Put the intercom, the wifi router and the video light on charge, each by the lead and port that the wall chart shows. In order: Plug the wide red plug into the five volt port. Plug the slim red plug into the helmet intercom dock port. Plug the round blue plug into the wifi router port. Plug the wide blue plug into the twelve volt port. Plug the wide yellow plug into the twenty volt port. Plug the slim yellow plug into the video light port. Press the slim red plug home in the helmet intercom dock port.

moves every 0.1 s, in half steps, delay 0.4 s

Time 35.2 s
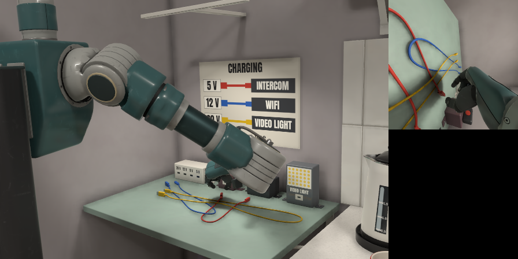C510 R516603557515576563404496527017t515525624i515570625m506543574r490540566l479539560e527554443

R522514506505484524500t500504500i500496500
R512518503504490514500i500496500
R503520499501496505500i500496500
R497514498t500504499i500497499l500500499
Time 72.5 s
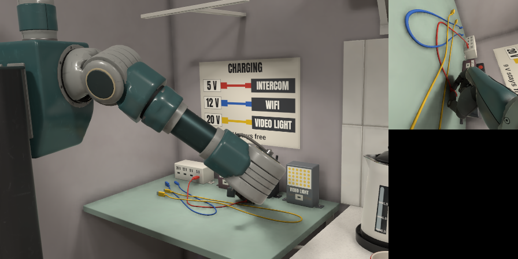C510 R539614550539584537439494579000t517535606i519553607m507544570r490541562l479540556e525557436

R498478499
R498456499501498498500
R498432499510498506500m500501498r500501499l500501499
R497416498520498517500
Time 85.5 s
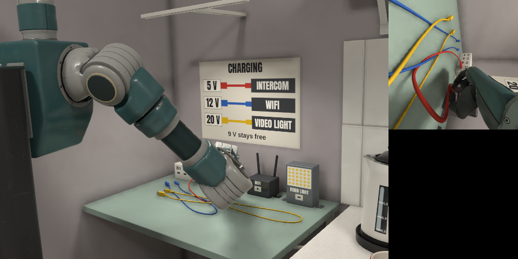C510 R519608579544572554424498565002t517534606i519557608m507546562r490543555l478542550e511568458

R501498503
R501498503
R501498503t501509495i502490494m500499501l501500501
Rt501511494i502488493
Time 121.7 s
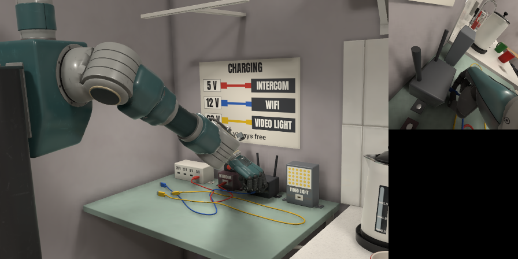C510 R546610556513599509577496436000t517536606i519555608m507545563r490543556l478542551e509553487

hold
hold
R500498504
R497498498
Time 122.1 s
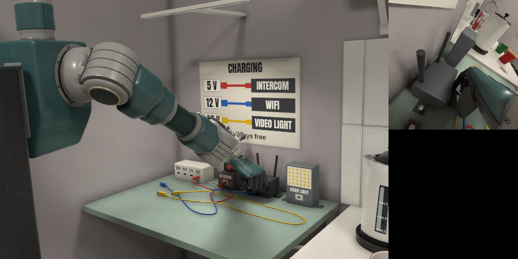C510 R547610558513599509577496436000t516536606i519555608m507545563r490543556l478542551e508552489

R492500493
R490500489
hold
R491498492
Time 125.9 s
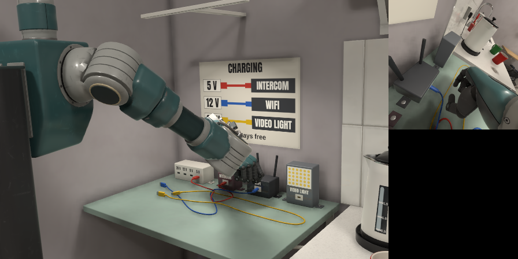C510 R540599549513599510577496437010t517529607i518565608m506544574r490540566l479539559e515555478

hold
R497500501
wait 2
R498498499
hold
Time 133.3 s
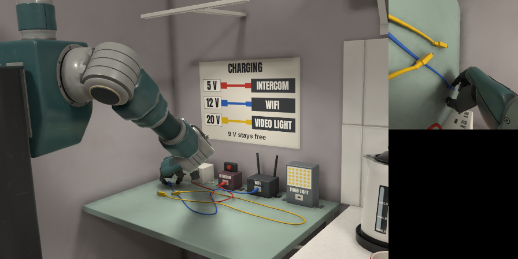C510 R475612604499576565400501498016t514526624i515570625m506544574r490540566l478539560e493557497

R497470494498496508500t501504499i501495499m500500499r500500499l501500499
R501468491500494516500t500501500i500499500m500500501r500500499
R504478489499492522500m500500501r501500500
R506488490497492524500i499502501r500500501
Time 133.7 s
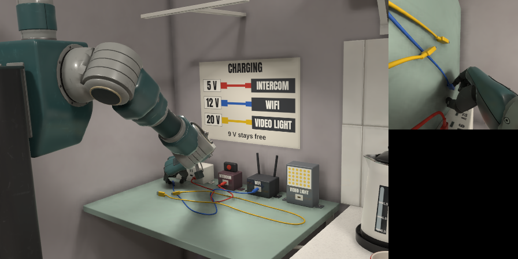C510 R478612605499576565400501498017t514525624i515569625m506544574r490540566l478539560e493555499

R502488492499492522500l500500501
R502494492500494516500
R501492491500494512500
R500494493499496506500
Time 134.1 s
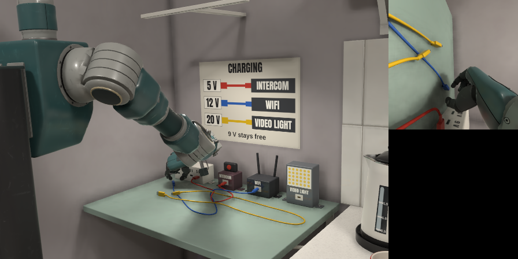C510 R479607603487576564401488493016t515525624i515568625m506543575r490540566l479539559e494554499

hold
R496498495
hold
hold
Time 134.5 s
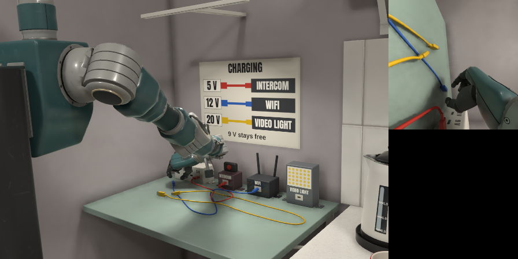C510 R479606602475574563403477489017t515525624i515569626m506543575r490540567l479539560e491549504

hold
hold
hold
R494496494
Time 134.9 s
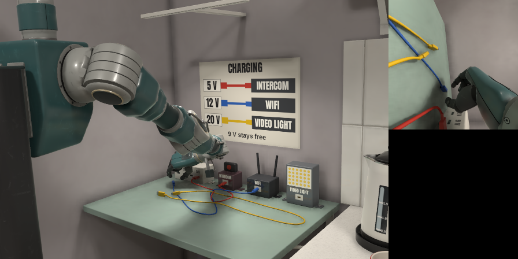C510 R479606602475574562403477489017t515525624i515569626m506543575r490540567l479539560e490547506

hold
R495496493
hold
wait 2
R498500496501500498500t500505500i501493500
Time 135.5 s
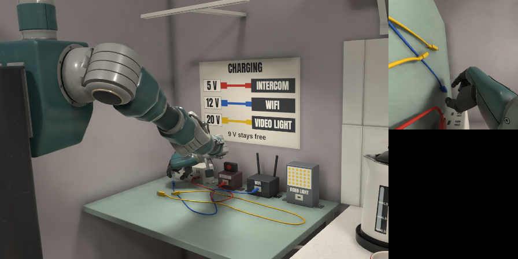C510 R479606602475574562403477489017t515525624i515569626m506543575r490540567l479539560e491548505

R500500496501498494500
R501502494501496491500t500505500i501493500
R501502494501494491500t500501500i500497499
R499502495501494491500t500505499i500493498m500500498r500500499l500500499
R499500495502496492500t500501500i499500500m500500499
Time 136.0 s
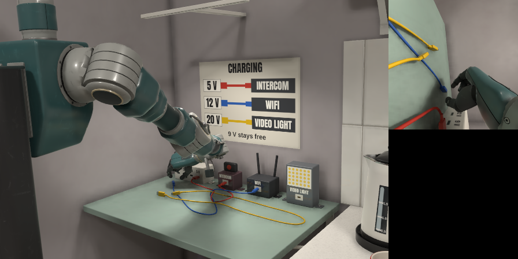C510 R479606602476574562403478488012t515527624i515566626m506544575r490540567l479539560e491549504

R499500495502496492500t500502500i500499500
R501502494501496491500i500503500m500500501
R499500495501496491500i500502500l500500501
hold
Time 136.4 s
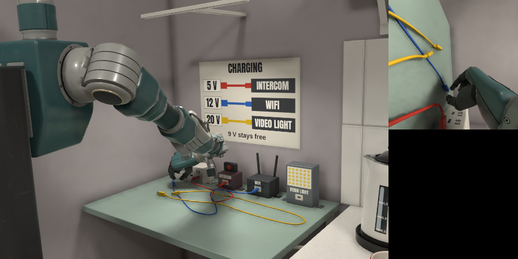C510 R480607601478576562403484485004t515532624i516558625m506544574r490540566l479539559e491548505

R499498495501498498500
hold
hold
hold
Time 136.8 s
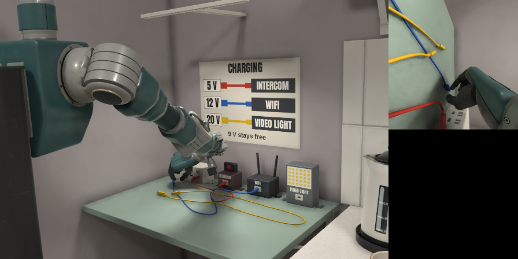C510 R481608601480576562402489482005t515532624i516561625m506544574r490540566l479539560e492548505

R495500497499500497500
R495504497
hold
hold
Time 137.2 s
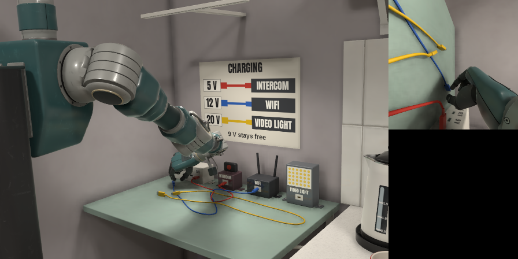C510 R481608601480576562402490481005t515533624i516561625m506544574r490540566l478539560e492548505

hold
R496500495
R497500494
hold
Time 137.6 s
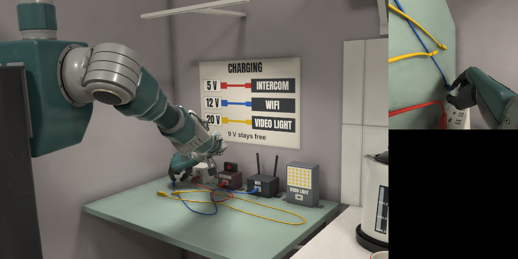C510 R481608601481576561402490481005t515533624i516561625m506544574r490540566l478539560e491547505

R494500494i500500501
R490500494
R485500494
R482502492
R481506493i500501500
R482508494
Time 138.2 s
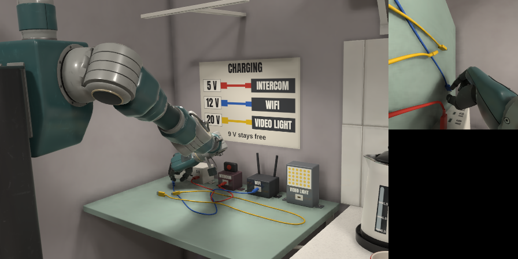C510 R480608601481576562402490481005t515533624i516561625m506544574r490540566l478539560e492548505

R482508494
R485510494
R487508495
hold
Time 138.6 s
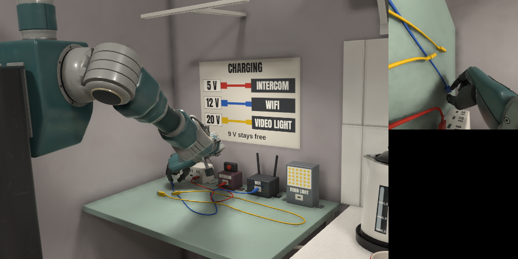C510 R478608600481576562402490481005t515533624i515561626m506544574r490540566l478539560e492551503

hold
R495500497i500500499
R493502496501500498500
R493504496501500494500
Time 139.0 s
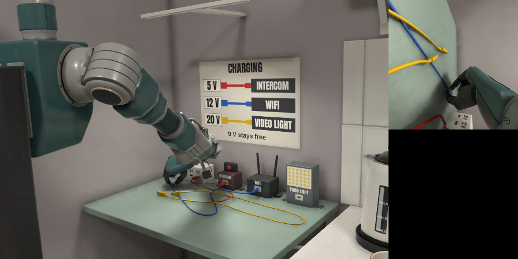C510 R476611600481577561402490481005t515533624i515562626m506544575r490540566l478539560e491552502

R494504494502500489500
R493502496504500486500
R493502496503500483500i500499500e513504489
R497500498
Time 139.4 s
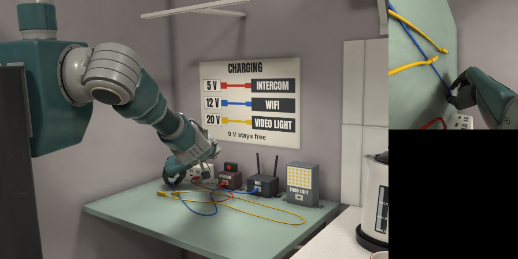C510 R475611600481576562402491481005t515533624i516561625m506544575r490540566l478539560e491553501

Rt500503499i500498499m500500499l500500499
Rt500507498i501494498m500500497r500501498l501500498
Rt500500501i500501500m499500500r500500501l501500500
Rt500502500i500498500m500499500r500500499l500500499
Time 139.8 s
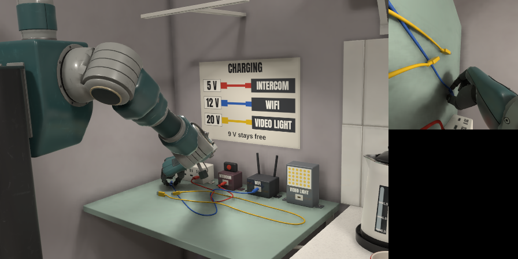C510 R474612599488577563402500481005t515533624i515562625m506544575r490540566l478539560e493555499

Rt501504498i501496499m500500497r500500497l500500497
Rt500502499i500498500m500500497r500500497l500500497
Rt500501500m500500497r500500497l501500498
Rm500500497r500501498l500501498
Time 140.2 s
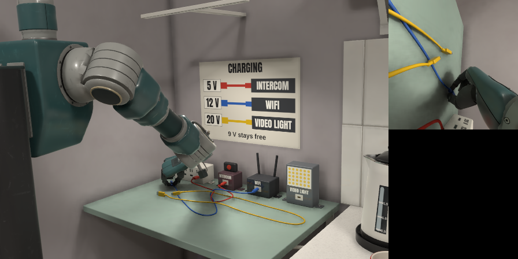C510 R474612599489577563402502481001t515536624i516559624m506544573r490540565l479539559e494555498

hold
R498500499
Rt500501500m500500501l500500501
Rr500500501
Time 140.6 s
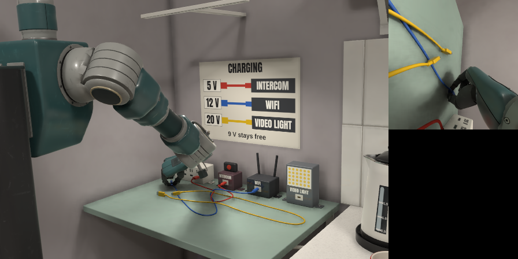C510 R474612599489577563402501481000t515536623i516559625m506544571r490540562l479539556e494555498

Rm500500502r500500502l501499502
R497498498t500502499i500498499m500500501r500500501l501500500
Rm500500499r500500499
hold
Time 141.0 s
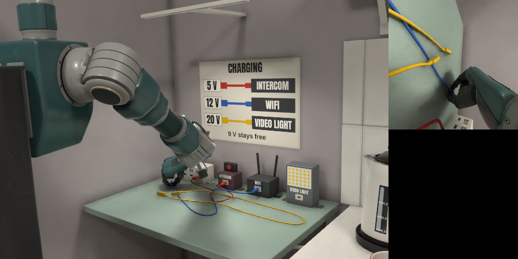C510 R474612599489577563402501481000t515536624i516559625m506544568r490541561l478540555e494555499

Ri500498500
R497496498500508500500
R498496496502520501500
R499496495501532503500
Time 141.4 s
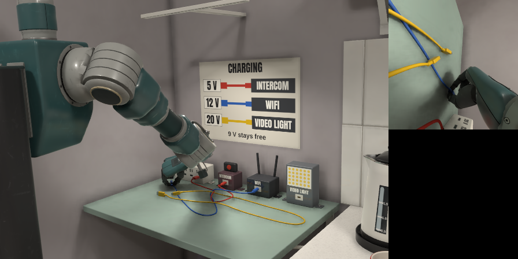C510 R474612599489577563402501481000t515537624i516558624m506544570r490541562l479540556e494555499

R497496494501540503500
R496496495501540503500
R496498495502534504500l500500499
R498498496502526504500t501502500m500500499
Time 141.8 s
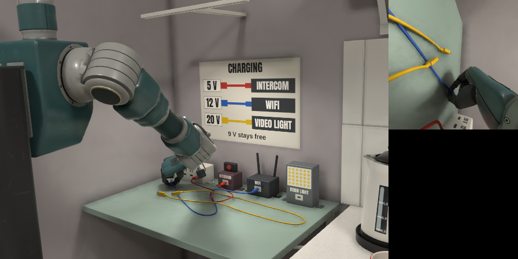C510 R474612600492577564401501487000t515537623i516558625m506544569r490541561l479540555e495557496

R498500496501520503500i501497499
Rr500501499
Rt500503499
Ri500497499
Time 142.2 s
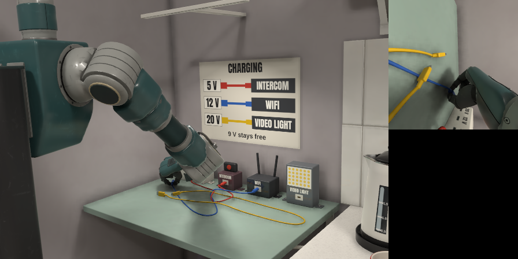C510 R475611599507576564401499513000t515537623i516558625m506544569r490541561l479540555e498562487

Rm500500499
R497498498t501503499
Rt500502500i500499500
Rt500500501i501500500m500500501
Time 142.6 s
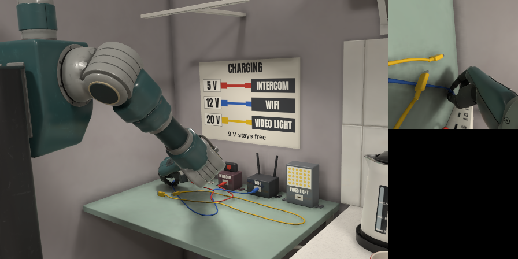C510 R475611598512576563402497522000t515536624i517558625m507544568r490542560l479540555e499564485

Rt500499500i500501500
hold
hold
Rt500501500i500499500
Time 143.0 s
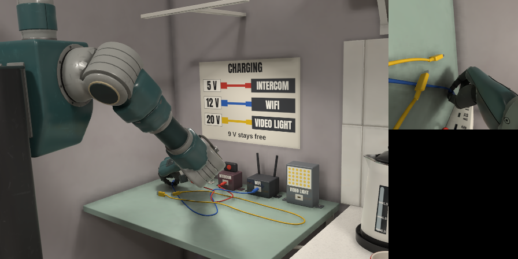C510 R475611598512576564402497521000t515537624i516558625m507544567r490542560l479540554e499564485

R498490499
R498476499
R501470498501498505500
R509480496503494515500t500501499
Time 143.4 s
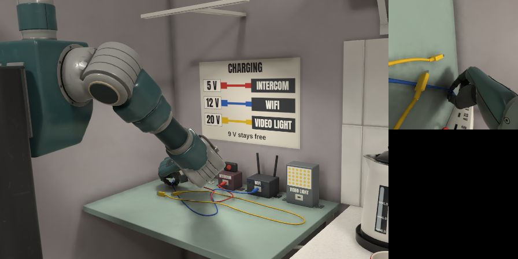C510 R475611598512576564402497521001t515535624i516559625m507544568r490542560l479540554e499564485

R516490496505492524500
R518496497505492524500
R514496496505492519500i500499499
R509498496503494515500
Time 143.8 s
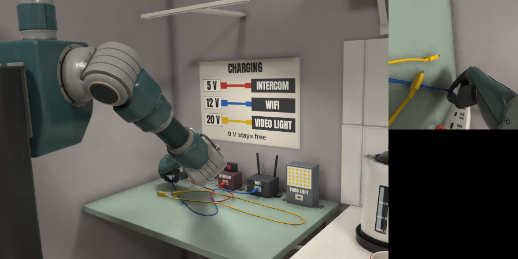C510 R475608598511576564402496521001t515536624i516558625m507544568r490542560l479540554e500563485

R504498498501496510500
hold
Rt501501500
Rt501499501i500503501m500500506r500498506l500499505
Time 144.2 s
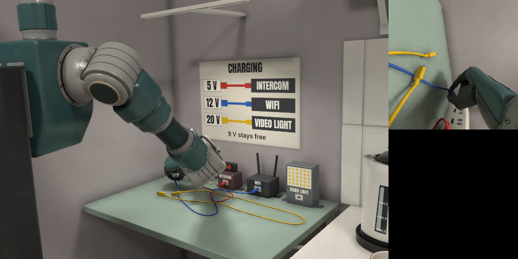C510 R478607598496575566403481515000t515536623i516558625m507544568r490542560l479540554e499564485

Rt501503500i500499500m500500505r500499505l500499504
Rt500505499i500496499m499500500r499500500l501500500
Rm500500497r500500497
R492500498498502492500t500502500i500499500m500500497r500500497
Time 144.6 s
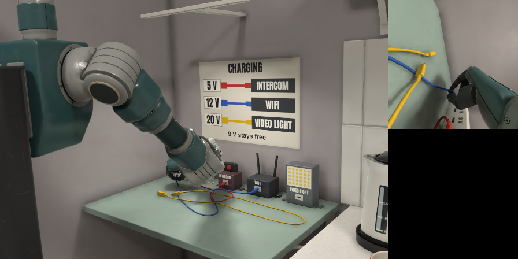C510 R479606598491574566404476513000t515536624i516558624m507544568r490542560l479540554e498564486

R481504496495508481500t500501500m500500498l500500499
R475506495496510472500t501500500i500501500m500500499r500501500e517494491
R474506494496510472500m500500501r500500501l500500501
R481510496497508477500
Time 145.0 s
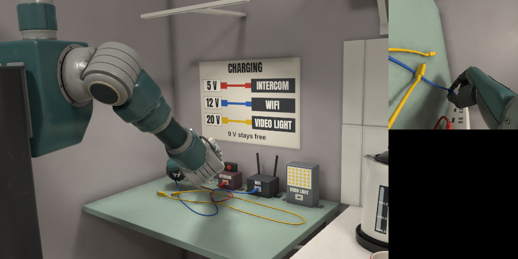C510 R479606598491574566404477513000t515537624i516558624m506544571r490541562l479540556e498564486

R488518497t499500500m500500502r500500502l500500502
R494518499
Rm500500502
Rt500498500r500500501
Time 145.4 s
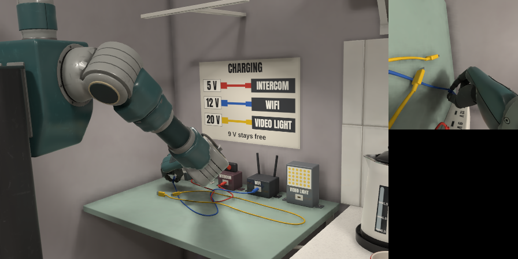C510 R476608597507576564402492519000t516536624i516559625m506544569r490541562l479540556e501563484

hold
Rl500500501
hold
Rt500501499i500499500
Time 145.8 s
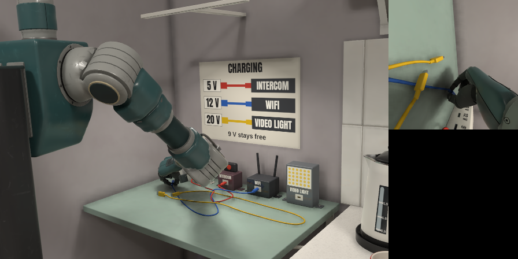C510 R475611597512576563402497521001t515536624i516560625m506544572r490541564l479540558e500563484

Rt500499500i499500501
Rt500496500i499503500m500500501r500500501
Rt500495500i499505500m500500502l501500501
Rt500496500r500499501
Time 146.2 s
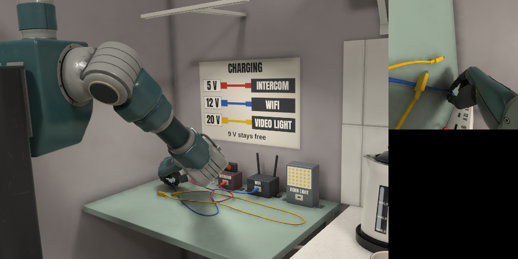C510 R475611597512576563402497521003t515534624i516560625m507544572r490541564l478540558e501563484

Rl500499501
hold
Ri500501500
hold
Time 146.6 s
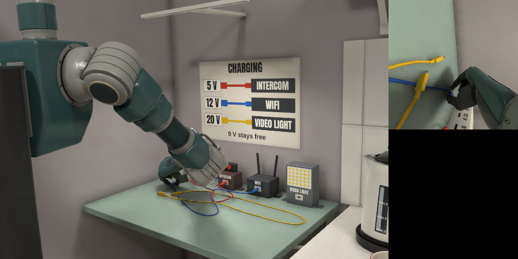C510 R475611597512576563402497521007t515531624i515562625m507544574r490541565l479540559e501563484

hold
R497496498
R497484498
R498472499
R505470499501496510500
R513480498502492520500
R518490497503492523500
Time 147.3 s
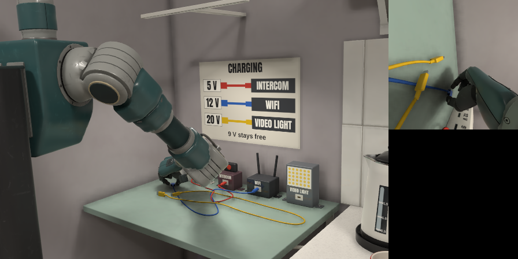C510 R475611597511576563402497521011t515529624i515565625m507544574r490540566l478539560e501563484

R514494496504492521500
R509496496504494516500
R506498497502494513500
hold
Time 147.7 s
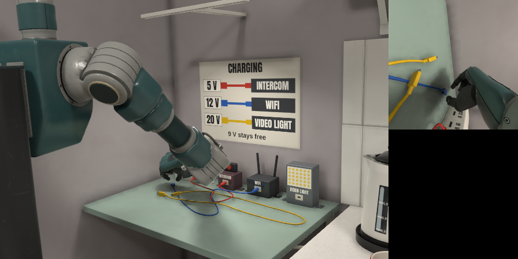C510 R476606597505577564402491519011t515529624i515565625m507544574r490540566l478539560e502562484

hold
R498500499500500500500
hold
R498498499
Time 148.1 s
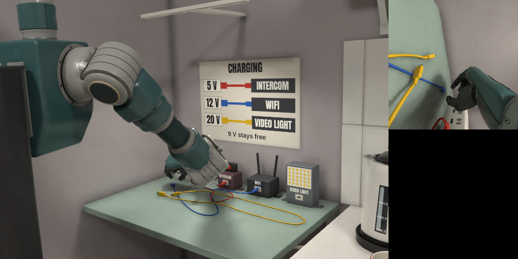C510 R478605597493575566403478514011t515529624i515565625m507544574r490540566l478539560e501563484

R496498500499496497500t500496500i500503500
R492502502497490489500
R486504504496482484500i500503500
R485504505494476478500
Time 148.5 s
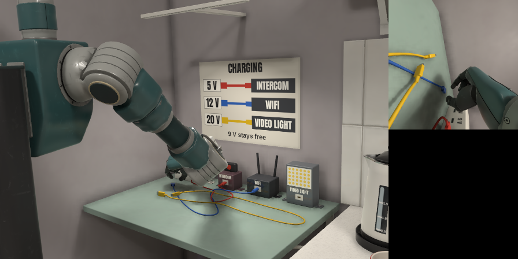C510 R479606597491575566403477513011t515529624i515565625m507544574r490540566l478539560e500563485

R486508504493476477500
R489510503493478480500
R490514501494484487500
R494518499497492494500
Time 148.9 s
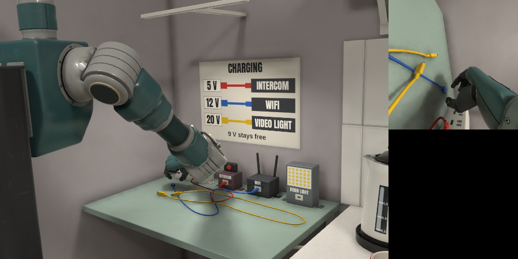C510 R478606597492577564402483507016t515525624i515568625m507544574r490540566l478539560e500561488

R495518497
hold
hold
hold
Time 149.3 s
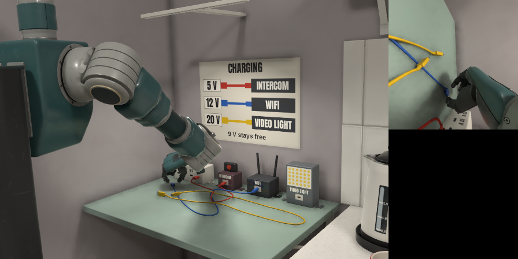C510 R476609598493580559400496493016t515525624i515568625m507544574r490540566l478539560e497555495

hold
hold
hold
R498500499
R498502499
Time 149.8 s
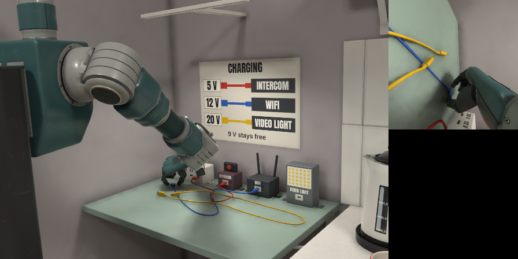C510 R476611598493581559400497492016t515525624i515568625m507544574r490540566l478539560e496556496

R497502498
R497502498
hold
R497502498
Rt502500501
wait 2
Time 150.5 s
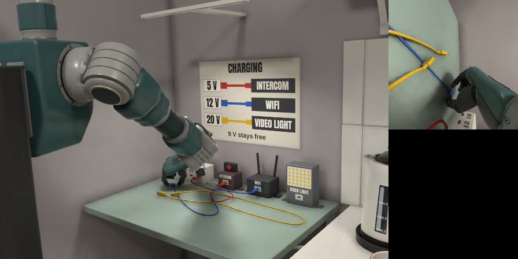C510 R476612598493581559400497492016t514525624i515568625m507544574r490540566l478539560e496556496

Rt502505500i500496500
Rt501506500
Rt501506500i500496500
Rt502506499i500496500
Rt502506499i500496500
Rt502506500i500496500
Ri501495500
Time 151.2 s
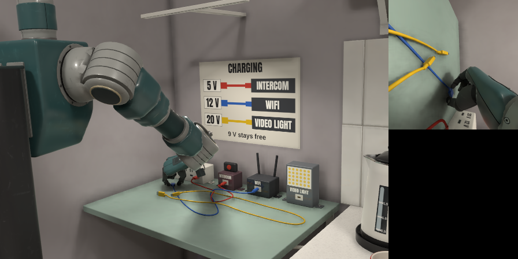C510 R476612598493581559400497492011t513528625i515565625m507544574r490540566l478539560e496556496

Rt502501499i500498499
Rt503506498i501494498m500500498r500501499l501501498
Rt503507498i501494498m500500497r500500497
Rt503508498i501494498m500500497l501500497
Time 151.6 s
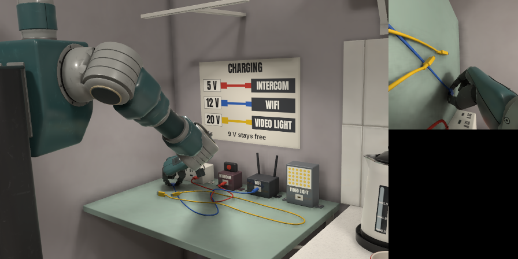C510 R476612598493581559400497492005t513533625i515561626m507544574r490540566l478539560e496556496

R498502496m500500497r500500497l500500497
Rm500500497r500500497
Rm500500497r500500497l500500498
Rm500500497r500500497l500501498
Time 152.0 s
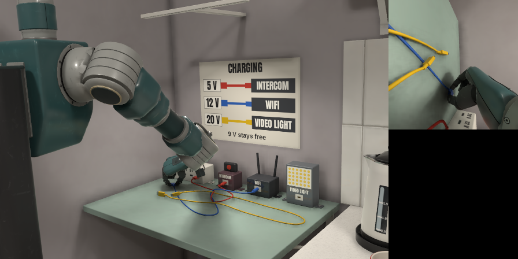C510 R476612598493581559400497492004t513533624i516560625m507544572r491540564l479540558e496556496

hold
Rm500500497r499501498l500501498
R497496498t503510497i501491497
R497478498t504519493i503482493r499502500
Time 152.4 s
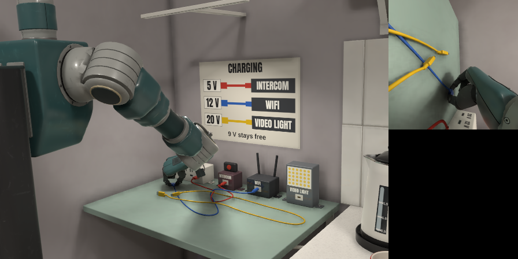C510 R476612598493581559400497492004t513533624i516560625m507544568r491540560l479539555e496556496

R497460501501504498500t504525490i504476490r500502500
R500450504500520496500t502517494i503483494m500500498r500501499l500501499
R500456507501538491500t502512497i500487496r500501498
R498468511502554489500t504512496l500501499
R498480515505562491500t505514496i502486495
